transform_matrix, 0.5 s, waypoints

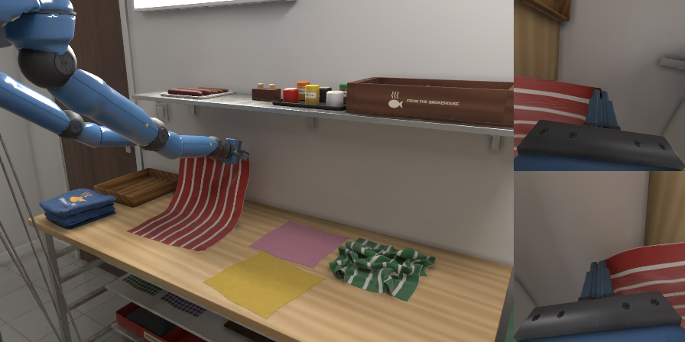R 879 -174 277, 93 1 -37, -37 -2 -93, 2. L 876 168 276, 93 1 -37, 37 -1 93, 2. Base. Camera -461 -1097 724, 80 52 -30, 54 -84 -2
right matrix: 0.016 -0.366 0.930 0.879 -1.000 -0.018 0.010 -0.174 0.013 -0.930 -0.366 0.277; gripper: 0.002
left matrix: -0.002 0.366 0.931 0.876 1.000 -0.006 0.005 0.168 0.008 0.931 -0.365 0.276; gripper: 0.002
base: 0.000 0.000 0.000

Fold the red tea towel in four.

right matrix: 0.016 -0.362 0.932 0.857 -1.000 -0.018 0.010 -0.176 0.013 -0.932 -0.362 0.271; gripper: 0.006
left matrix: -0.003 0.366 0.931 0.853 1.000 -0.005 0.005 0.166 0.007 0.931 -0.366 0.270; gripper: 0.000
